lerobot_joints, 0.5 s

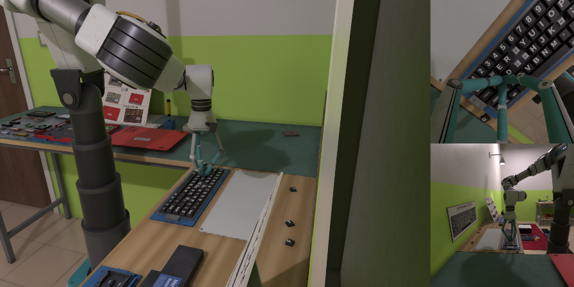R joints 68 21 -111 118 56 -76 -84, 361 36 26, 0 0 -100, -99 -15 0, 0, tips 0 -6 200, 5 3 200, -6 3 200. Torso joints 487. Base. Camera 628 -825 474, -24 90 -37, 97 25 -3
{"j1.pos": 67.6, "j2.pos": 21.5, "j3.pos": -111.5, "j4.pos": 118.2, "j5.pos": 56.4, "j6.pos": -75.9, "j7.pos": -83.6, "grip.pos": 0, "thumb_x.pos": 0.0, "thumb_y.pos": -6.3, "thumb_z.pos": 199.8, "index_x.pos": 5.3, "index_y.pos": 3.3, "index_z.pos": 200.1, "middle_x.pos": -5.8, "middle_y.pos": 3.3, "middle_z.pos": 200.0, "t1.pos": 487.4, "forward.pos": 0.0, "left.pos": 0.0, "turn_left.pos": 0.0}

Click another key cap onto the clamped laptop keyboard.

{"j1.pos": 66.8, "j2.pos": 21.3, "j3.pos": -112.0, "j4.pos": 116.8, "j5.pos": 55.7, "j6.pos": -75.0, "j7.pos": -84.1, "grip.pos": 27, "thumb_x.pos": 0.0, "thumb_y.pos": 22.1, "thumb_z.pos": 186.1, "index_x.pos": -30.4, "index_y.pos": -17.9, "index_z.pos": 179.0, "middle_x.pos": 29.0, "middle_y.pos": -16.7, "middle_z.pos": 179.1, "t1.pos": 487.0, "forward.pos": -0.1, "left.pos": 0.0, "turn_left.pos": 0.0}
